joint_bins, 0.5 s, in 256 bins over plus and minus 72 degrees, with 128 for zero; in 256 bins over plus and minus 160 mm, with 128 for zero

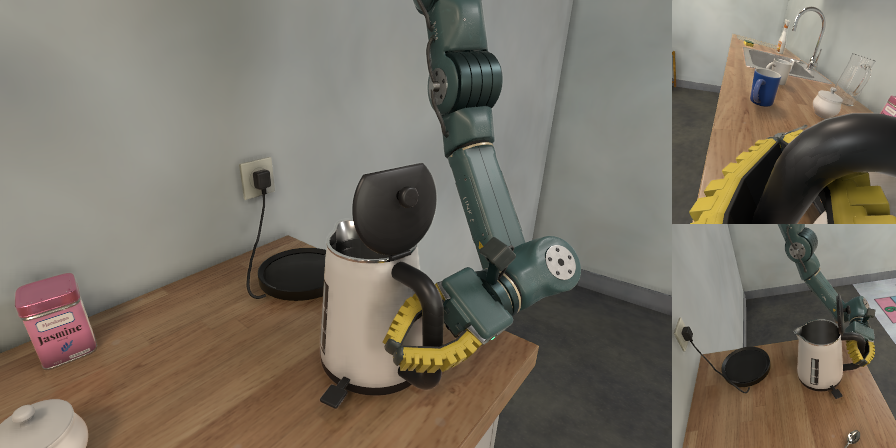R joints -62 16 -6 29 -93 -76 -70, 357 202 122, 94 -29 -16, -17 -84 51, 0. Torso joints 624. Base. Camera 629 408 422, -63 -67 -40, -71 70 -4

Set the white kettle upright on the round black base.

128 126 129 131 129 128 126 0 128 128 128 128
